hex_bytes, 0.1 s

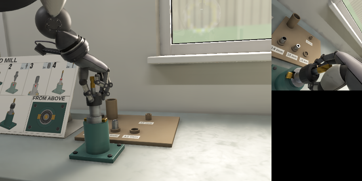R -107 106 556, 0 100 0, 70 0 71, 25, tips 4 21 103, 21 61 105, 4 57 104, -8 36 47. Base. Camera 1051, -1 17 99, 100 4 0

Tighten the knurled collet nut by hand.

7FE7FB8047F680391CDEE800800800800800800800800800800800800800800800
